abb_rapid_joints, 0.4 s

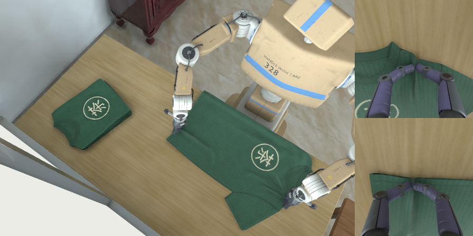R joints 89 28 -108 64 -71 6 -52, 475 -309 795, 0 0 -100, -100 0 0, 1, tips 0 -12 141, 0 6 139. L joints 89 25 -111 58 -70 9 -55, 488 312 795, 0 0 -100, 100 0 0, 1, tips 0 11 141, 0 -6 139. Torso joints 473. Base. Camera 906 -40 2117, -33 -22 -92, -56 83 1
T_ROB_R: MoveAbsJ [88.8,27.6,-108.2,64.4,-71.1,5.7,-51.8], vmax, fine, tool0;
T_ROB_R: g_MoveTo 0.9;
T_ROB_R: Set_thumb [0.0,-11.8,140.5];
T_ROB_R: Set_index [0.0,5.7,139.0];
T_ROB_L: MoveAbsJ [89.2,24.9,-110.7,57.9,-69.9,9.4,-55.2], vmax, fine, tool0;
T_ROB_L: g_MoveTo 0.6;
T_ROB_L: Set_thumb [0.0,11.5,141.1];
T_ROB_L: Set_index [0.0,-5.7,139.4];
Set_torso [472.5];
Set_base [0.0,0.0,0.0];

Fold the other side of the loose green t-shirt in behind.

T_ROB_R: g_MoveTo 29.3;
T_ROB_R: Set_thumb [0.0,-24.7,145.6];
T_ROB_R: Set_index [0.0,23.6,146.2];
T_ROB_L: MoveAbsJ [89.2,25.0,-110.7,58.0,-69.9,9.3,-55.1], vmax, fine, tool0;
T_ROB_L: g_MoveTo 28.6;
T_ROB_L: Set_thumb [0.0,24.6,145.6];
T_ROB_L: Set_index [0.0,-24.0,146.1];
Set_base [0.2,0.0,0.0];
